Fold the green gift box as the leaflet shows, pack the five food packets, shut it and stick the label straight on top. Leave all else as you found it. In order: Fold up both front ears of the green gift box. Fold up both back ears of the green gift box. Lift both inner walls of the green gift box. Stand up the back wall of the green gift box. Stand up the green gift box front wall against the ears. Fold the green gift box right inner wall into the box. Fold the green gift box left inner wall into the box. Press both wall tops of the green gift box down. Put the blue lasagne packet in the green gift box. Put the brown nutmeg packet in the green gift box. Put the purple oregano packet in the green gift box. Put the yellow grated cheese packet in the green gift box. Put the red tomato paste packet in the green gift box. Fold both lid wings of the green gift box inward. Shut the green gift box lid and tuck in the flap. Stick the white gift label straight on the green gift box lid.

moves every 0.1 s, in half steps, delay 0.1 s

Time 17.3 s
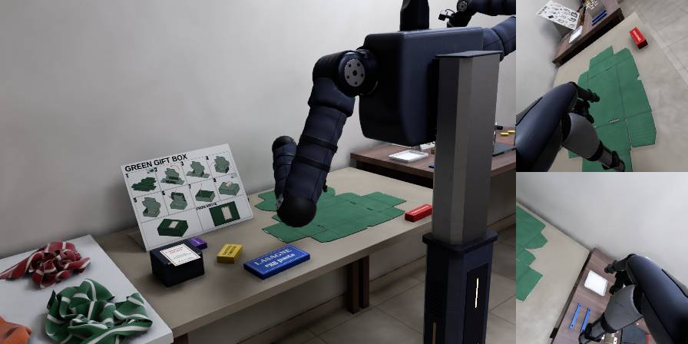C516 R663536686500600500448500586072t515488623i515605624m506545579r490539573l479537572e723492601 L541625603507599508434511425071t515512623i515396624m506456574r490460566l479461560e521597507

R500502498t500502501i500498501r500501496l501501496 Lt500498501i500502501
R490528492500490500500t500510501i500489501 L500506500t500489501i500511501
R475560483500478502500t500512501i500488501 L500514500t500488501i500512501
R463588476501468504500t500513501i500488496 L500520500t500487501i500511496
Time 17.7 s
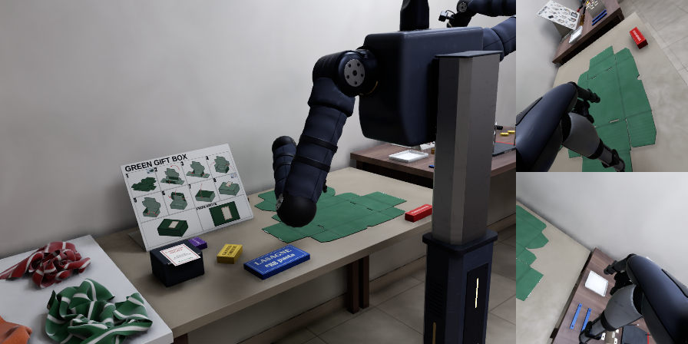C516 R662538685500600500446500584066t515490624i515599626m506544574r490540567l479539560e723493601 L541625604507599508434511425066t515509624i515401626m506456574r490460566l479461560e521597507

R458604471501462504500i500489488 L500522498i500510488
R455612468501458504500i501488483 L500524498i501512483
R455612466503458503500t500501497i500493489 L500526500t500500497i501508487
R455612466503460503500t500505493i500497494 L500528500t500495493
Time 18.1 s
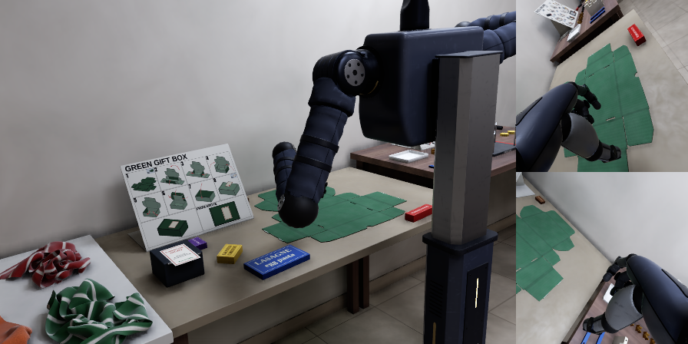C516 R653560680497600500425498566043t515504625i516580613m506544574r490540567l479539560e725501606 L541630603507599508434511425043t515496625i516419614m506456574r490460566l479461560e522597506

R455612468500460502500t500510485i500499498 L500530500t501490485
R453614468500458502500t500510484 L500532500t501490484
R453614468501458504500t500507495i500496499r500500499 L500534500t500492495i500504499
R455612468501460504500t499496503i500499500 L500532500t499505504i499500500
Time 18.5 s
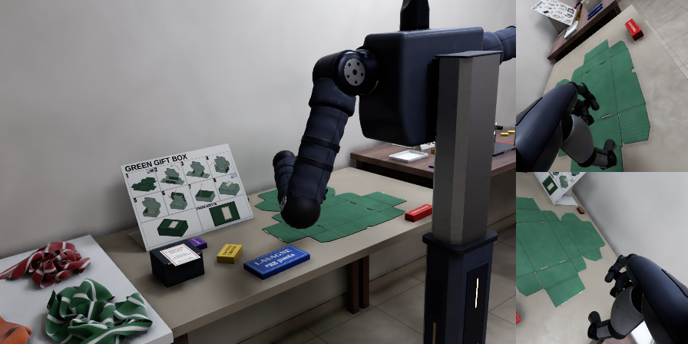C516 R643585672495600500408496539031t516515611i516577608m506544574r490540567l479539560e724509617 L541637603507599508434511425031t517486611i516423608m506456574r490460566l479461560e523598505

R457612467503460503500t500499500 L500530500t500499497i500499500e513506501
R455612468503458503500t500505497i500496499m500500498r500500498l500500498 L500528498t499496497i500504499m500500498r500500498l500500499
R455612468501458504500t501503494i500501500m500499500r500500501l500499500 L500528498t499500497i500499500m500501500r500500499l500501500
R455612468501460504500t500502499i500498499m500499500r499500500l500500499 L500526500t499501500i500501500l500501500
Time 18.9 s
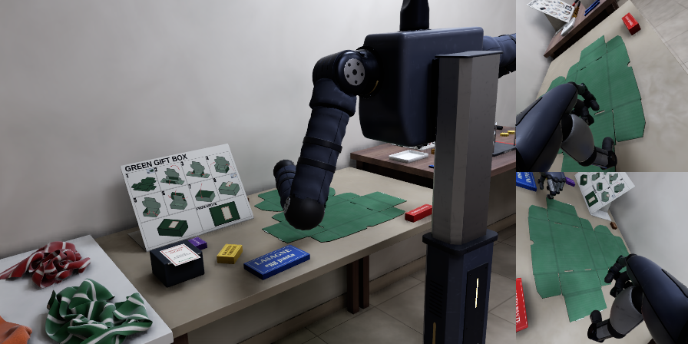C516 R633610665493600499401493508029t515516610i516575607m506544574r490540565l479539559e719523632 L541644603507599508434511425028t516483609i516425607m506456574r490460566l479461559e525598505

R455612468503460503500t500499498i499503501m500500501r500500501l500500501 L498524500t501500498i500497501m500500501r500500501l500500501
R458610471502462501500 L498520500t501499497
R465608474502468501500 L500518500
R477596483500480502500i500501500 L500518500t500500499
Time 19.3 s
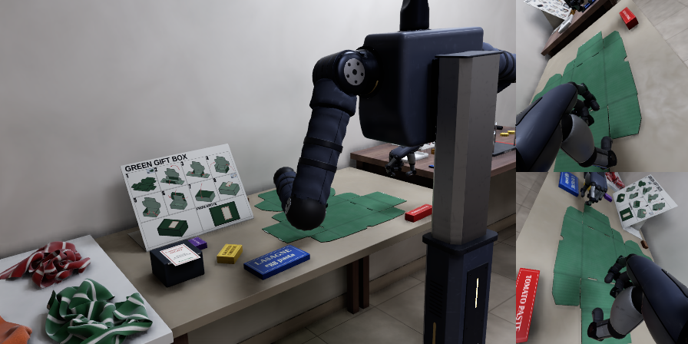C516 R623635658491600497403491478028t516517607i516576608m506544574r490540566l479539559e708542645 L541649603507599508434511425028t516483607i516423608m506457574r490460566l478461560e526599505

R490580492500490502500 L500516500
R497548497 L502510500
R500516498
L500500498
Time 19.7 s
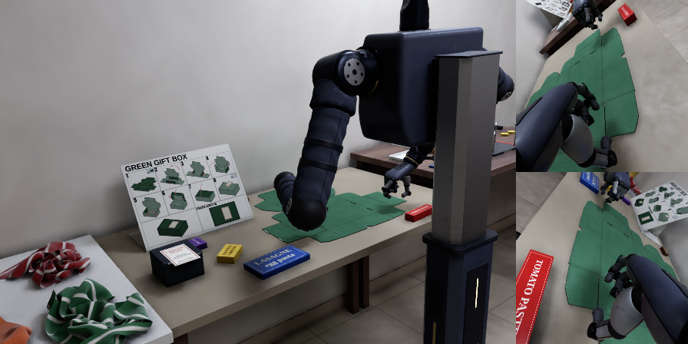C516 R620652656490599496406489468028t516517607i516577608m506544574r490540566l479539560e701555647 L541653603507599508434511425028t516483607i516423608m506456574r490460566l478461560e526599506

hold
hold
hold
R500516502 L503516503
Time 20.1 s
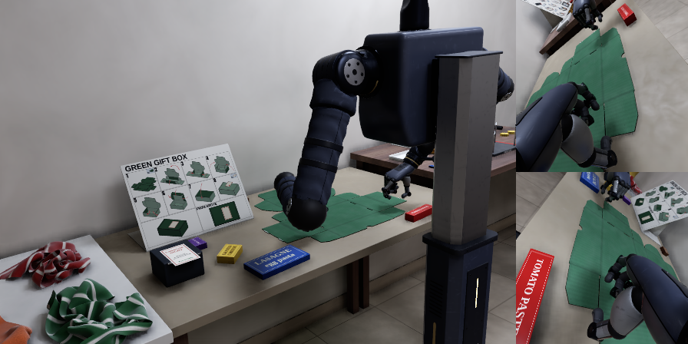C516 R620653656490599497406489468028t516517607i516577608m506544574r490540566l479539560e701555647 L541653603507599508434511425028t516483607i516423608m506456574r490460566l478461560e526599505

R499534502 L506534507
R496538501e483522504 L506538507
R496534499 L505534503
R496530499 L504530501
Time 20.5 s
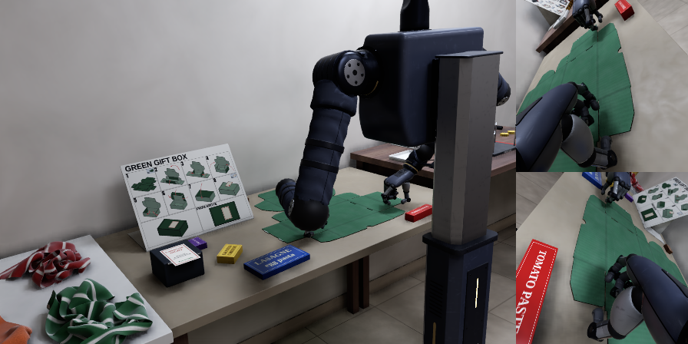C516 R619659656490599496406489468028t516517607i516577608m506544574r490540566l479539560e698558647 L542659604507599508434511425028t516483607i516423608m506456574r490460566l478461560e528600507

R497526497 L504526501
R499516496 L502516500
hold
L500506500
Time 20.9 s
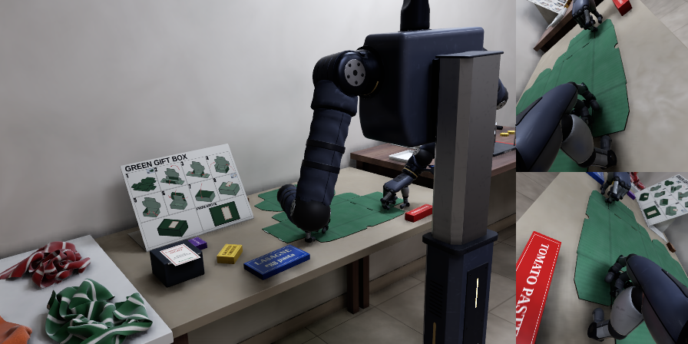C516 R619663656490599497406490469028t515517606i516577608m506544574r490540566l479539560e696562647 L543663604507599508434511425028t516482606i516423608m506456574r490460566l478461560e529601508

R500506500t501499500
R498506499 L500506502
R487504491t501499500 L510504506
R475502483 L517502512t500501501
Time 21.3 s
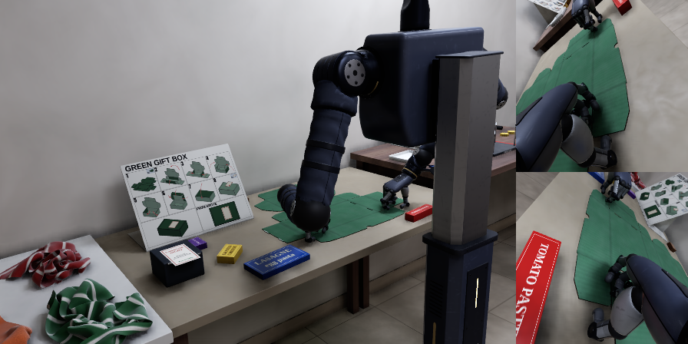C516 R618663656491600497406490469028t515517606i516577608m506544574r490540566l479539560e696562647 L543663605506599508434510425028t516483606i516423608m506456574r490460566l478461560e529601509

R480502486t502499500 L515502511
hold
R492500492498498500500 L507500504e511502501
R492496492t502502500 L507496504t501498499
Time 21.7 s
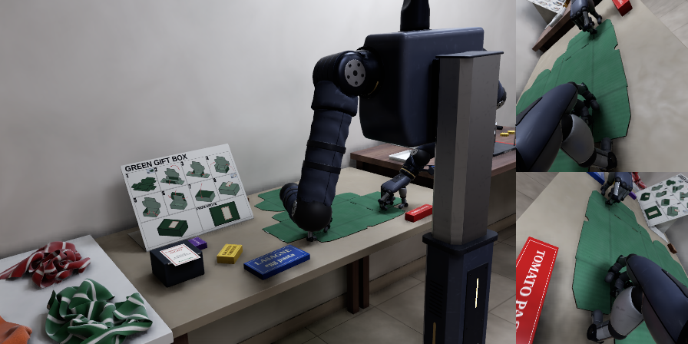C516 R616663654491600497406491468031t516515607i516577608m506544574r490540566l479539560e695562648 L544663606506600508434510425031t515485608i516423608m506456574r490460566l478461560e530602510

R492492494t502503499 L505492503
R492488494 L505490503t501497498
R498492499t501504498 L500492498t501496498
R504500501t501505498 L497498495
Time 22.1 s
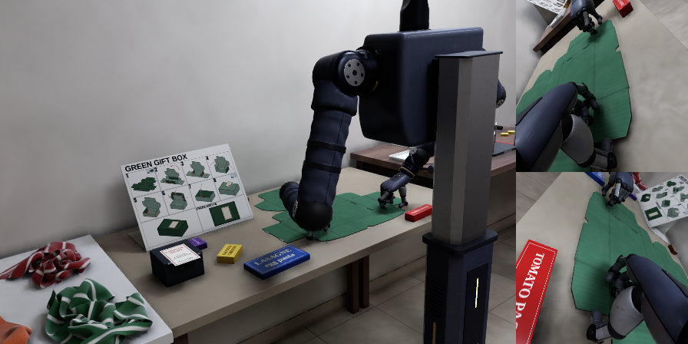C516 R616661654491600497406491468031t517514608i516577608m506544574r490540566l479539560e695561648 L544661606507599508434510425031t516486608i516423608m506456574r490460566l478461560e530602509

R504508501t501504498 L495508495t501496498
R502512501t500503498 L498514499
R500510500 L500510500
R495504497 L505504503
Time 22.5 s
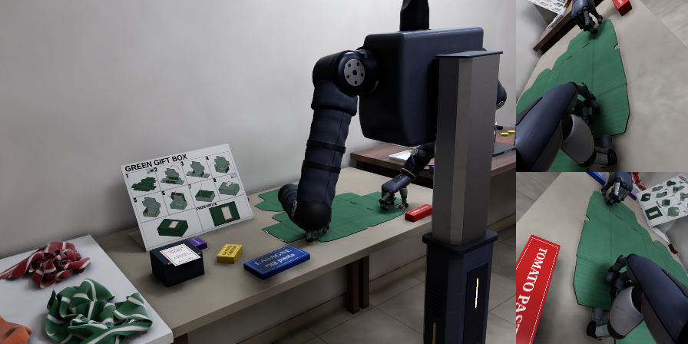C516 R617663655491600497406490468027t517519606i516577608m506544574r490540566l479539560e695562647 L543663605507599508434511425027t517482606i516423608m506456574r490460566l478461560e530601509

R490502494t499500500 L510502506
R485500491 L513502509t500500499
R485500491 L513500509t501500500
R488500493499500502500t500501499 L512500507
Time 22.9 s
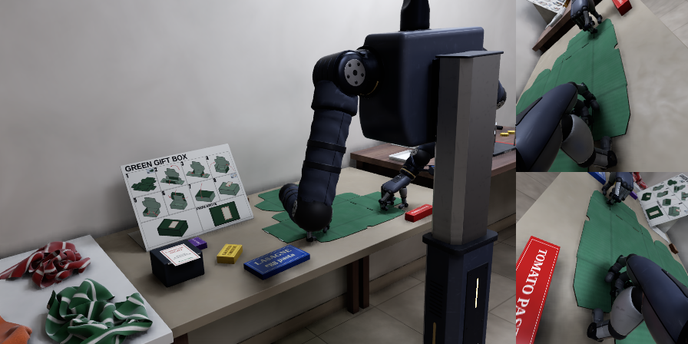C516 R617663654491600497406491468029t516516607i516577608m506544574r490540566l479539560e695562647 L544663606506600508434510425029t516484607i516423608m506456574r490460566l478461560e530601509

R488496493 L510496506t501498499
R490492492 L509494504
R490486494t501503498 L509488504t501496498
R490482492t501504498 L509480504
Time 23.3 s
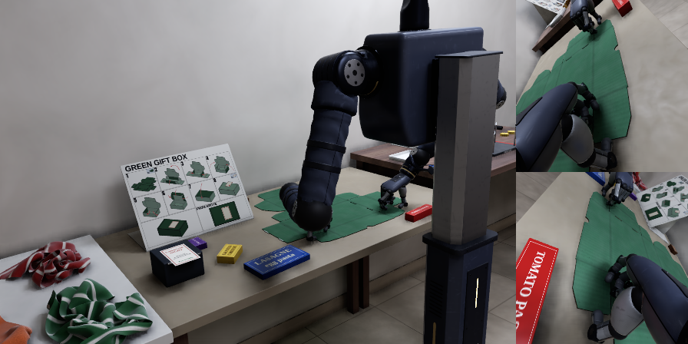C516 R616662654491600497406490468031t515515608i516577608m506544574r490540566l479539560e695562648 L544662606506600508434510425031t516485608i516423608m506456574r490460566l478461560e530602509

R489478490 L510476506t501495497
R487472489t502505498 L512472507500498498500
R482468486500500500500t502505497 L517468510498498500500
R477466483500500498500e496474517 L522466515t501495497
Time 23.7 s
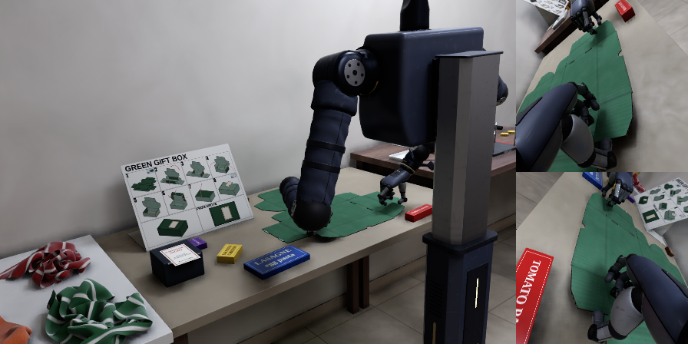C516 R615657654491600498406491468030t515515608i516577608m506544574r490540566l479539560e697559648 L545657606506600507434509425030t516484607i516423608m506456574r490460566l478461560e529601509

R472466480499500496500t502506497 L530464520498500500500
R465468476 L534466522498500500500t501495497
R458472471 L542472527e527514524
R453480466497502505500t501502499 L547480532503498495500t501498499
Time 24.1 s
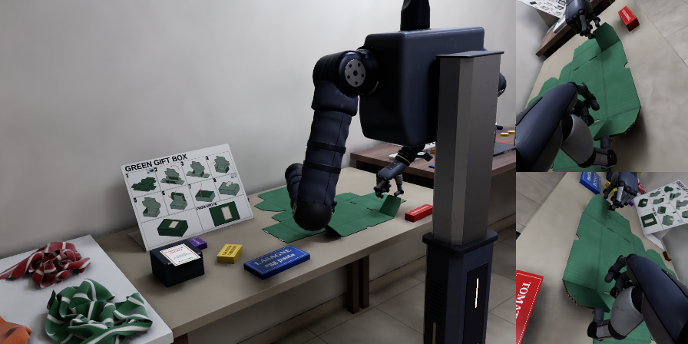C516 R611648651494600498406493467027t516519606i516577608m506544574r490540566l479539560e696553652 L549648609504600506434507425026t516481606i516423608m506456574r490460566l478461560e530602512

R452490464493500514500t500502500i500497499m500500499r500500499l500500499 L547490532510498489500t500499500i500503499m500500499r500500499l500500499
R455502466489500523500t500502501i501494499m500500497r500500497l500500498 L545500530517500484500t500498501i500506499m500500497r500500497l501500497
R459514469488500528500t501502501i501494499m500500497l501500497 L544514526521500478500t500498501i500506499m500500497
R460516473489500531500t501504500i501495499m500500497r500500497 L542518527525500477500t501496500i501505499m500500497r500500497l501500497
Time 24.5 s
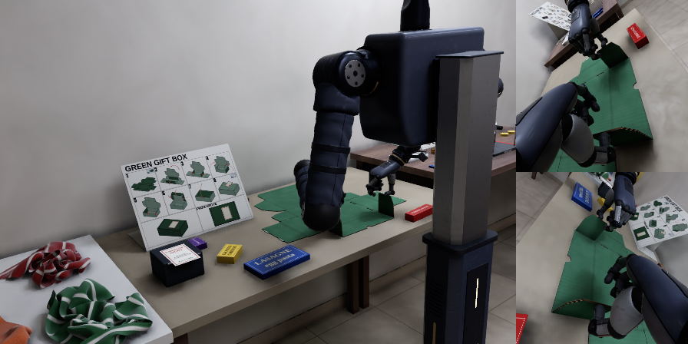C516 R601646644482598493407481468022t516522606i517572607m506544572r490540564l478539558e694555652 L559645616513598514435519426021t516478605i517427607m506456572r490460564l479461558e535604515

R467520473490500533500t501505499i501495499m500500497r500501498l500501498 L538520520526500479500t501495500i501505499m500500497r500499498l500499498
R473528476491500531500t500503500i500498500r500501498 L532528515526500479500t500497500i500502500r500499498
R479534481491500529500i500499500m500500499 L526536512524500480500t501498500i500501500e518502500
R483538488492500527500t501502500i500498500 L517538510520500481500t501498500i500502500
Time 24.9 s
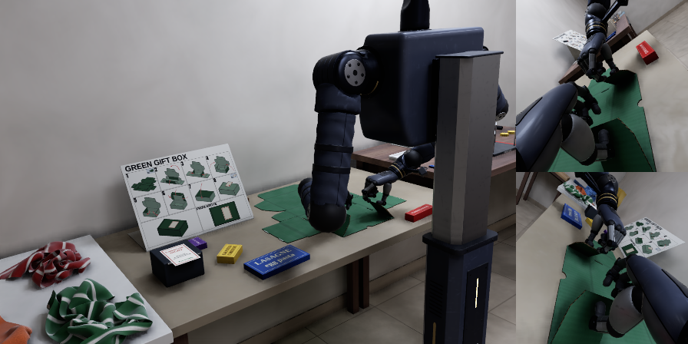C516 R593650638460591486414458470015t516526605i517568606m506544569r490541561l478540556e695570642 L568650621528591532440542432014t516474605i517432606m506456569r490459562l479460556e539605514

R490534492493502522500t501503500i500497500 L510534506517500486500t501497500i501503500
R495526495496502516500t501504500i501496500m500500499l501500499 L505526503512498491500t500497500i500504500m500500499r500500499l500500499
R497516497t501505499i501496499r499501499 L504514501507498494500t500496499i500504499
R498502499t499495501i499505501m500500506r500500502l500500502e498508490 L502502501502500500500t499505501i499495501m500500506r500500502l500500502
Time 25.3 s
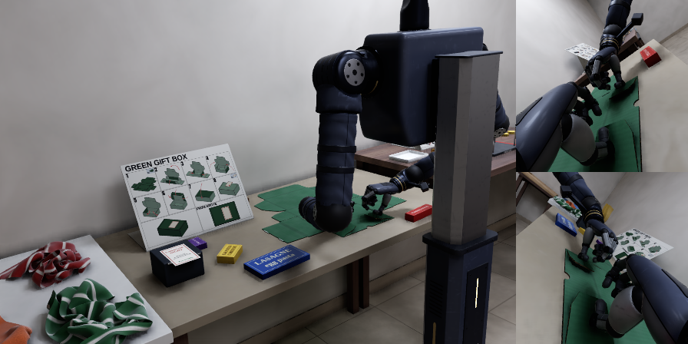C516 R591657636447583482421444474009t517530605i518564606m506544568r490541561l479540555e692582632 L570657622536583541446555437009t517470605i518436606m506456568r490459561l478460555e543605515

R500484500502498493500t499492502m500500506e511490501 L500484500495502505500t500508502m500500506
R503464503504498484500t499490503r500500502e521470519 L496464499488502509500t500510503
R506448509509500477500t499491501i499504500r500500502l500500502e526442545 L491446496483500514500t500509501i500496500r500500502l500500502
R511438512510500473500t499491500i499505500 L484438494478500520500t499509500i499495500r500500502
